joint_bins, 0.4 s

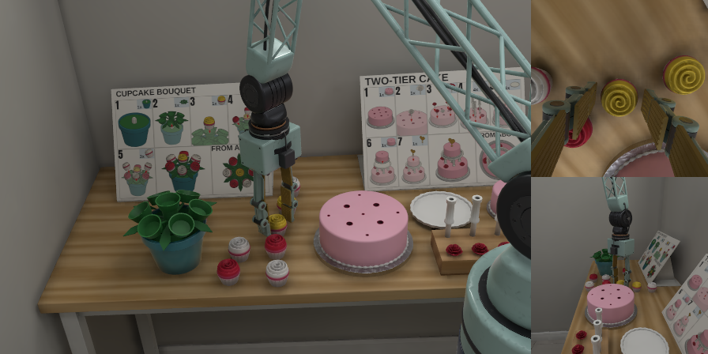R joints 48 45 121 0 14 -2, 464 -481 45, 0 0 -100, -71 -70 0, 66. Torso joints 228. Base. Camera 404 745 930, 5 -85 -53, -100 -2 -7

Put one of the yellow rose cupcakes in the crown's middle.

128 128 128 128 129 128 63 128 128 128 128
